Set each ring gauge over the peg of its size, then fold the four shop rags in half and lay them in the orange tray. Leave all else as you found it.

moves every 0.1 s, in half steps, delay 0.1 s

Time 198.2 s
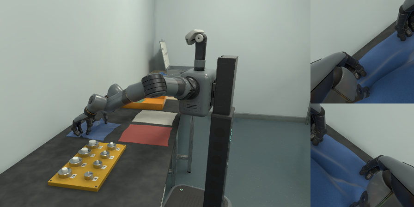C516 R414620583498600493401499514068t517501623i527587625m506585623r484587621e505570646 L405620540501600507596501473027t517471623i526430625m506426624r486433621e498541483

Rm500509502
Rt500503500m500510502
hold
R497508503 L499504498
R497502503t499500500m500511502 L499500498
R497496503t500499500 L499492498r500501500
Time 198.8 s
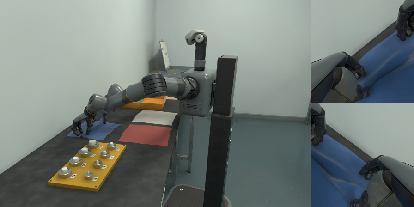C516 R414620583498600493401499514063t517507623i527587625m506586625r484587621e505570647 L405620540501600507596501473028t517472623i526430625m506426624r486433621e498541483

R497488503 L499484498
R501484502t500497500i500503500m500507499r500503500 L500480500t500502500i500499500r500499500
R504486499t500497500m500498499 L502484501t500508501i501493501m500494501r499491501
R506492498t500495500i501505500m500497499r500505500 L504492501t500505500i500496500m500498500r499493500
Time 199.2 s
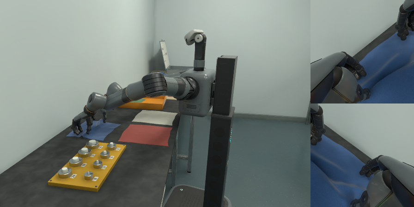C516 R414618583499600493401500514069t517506623i527587625m506597626r484587621e505569647 L405618539502600507596500473031t516475623i526429625m506427624r486434621e499540482

R506498498t500496500m500496499 L504498499501500502500t500510500i501492500m500493500r499489500
R506500500501500502500t500494500i501505500m500501499r500505500 L504500499t500503500i500499500m500500499r500496499
R506500500 L506502498t500507500i501494500m500494500r499492500
R508500498t500496500i500504500m500503500r500504500 L506500500t500502500i500498500m500498500r500497500
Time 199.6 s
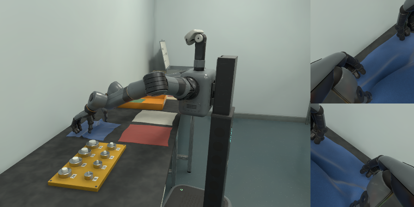C516 R415617583498600493401499514075t517501623i528592625m506594625r483593621e505569648 L406617539501600507596501473046t516484624i526422625m506422624r485423621e500539482

R506500498t500496500i500504500m500503500r500504500 L506498500t500507500i501493500m500493501r499492500
R506500498501500502500t500496500i500504500m500503500r500504500 L506498498501500502500t500502500i500498500m500498500r500498500
R506498500t500496500i500504500m500504500r500505500 L506500498t500507500i501493500m500493500r499493500
R508498500t500497500i500503500m500504500 L506500498t500503500i500498500m500498500r500498500
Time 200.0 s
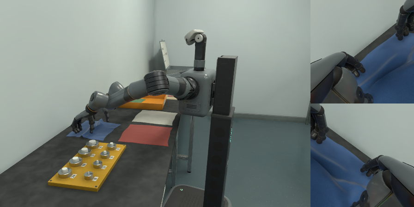C516 R416617582497600493401498514087t517495623i528598625m506598624r483598621e505570650 L407617539500600507596502473056t516489624i527417625m506417625r484417621e502538482

R506500500t500496499i500504499m500505500r500505500 L504498501t500508500i501493500m500493500r499493500
R506500498 L504500501t501503500i500497500m500497500r500497500
R506500498501500502500t500496499i500504499m500505500r500504500 L506500498501500502500t501508500i501492500m500492500r499492500
R506498498i500502500m500502500 Lt500504500i500496500m500496500r500496500
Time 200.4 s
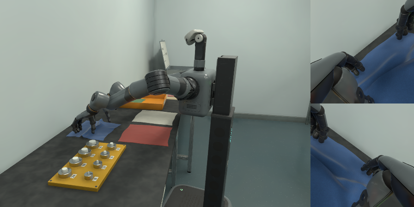C516 R417617582497600493401498514095t516491623i529602624m506603624r482603621e505570650 L408616539500600507596502473067t516495624i527411625m506411625r484411621e502538482

Rt501497499i500503499m500503500r500503500 L504500499t500509500i501492500m500492500r499492500
R504500499 Lt500511499i501492500m500489500r499491500
L502500499t500513498i501491499m500487500r499488500
Li501492498r499490500
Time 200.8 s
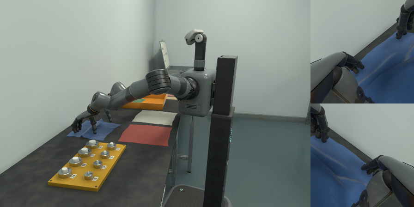C516 R418616582496600493401497514096t517488622i529604624m506606625r482607621e506570651 L409616539499600508596503473086t517504624i528402625m506402625r483403621e503537481

hold
hold
hold
Li500499500
hold
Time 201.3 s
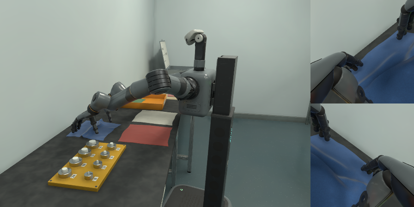C516 R418617582496600493401497514096t517487622i529602625m506607625r482607621e506570651 L409616539499600508596503473096t517513622i529394623m506394625r482393621e503537481

hold
hold
hold
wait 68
R500502500 L500504500
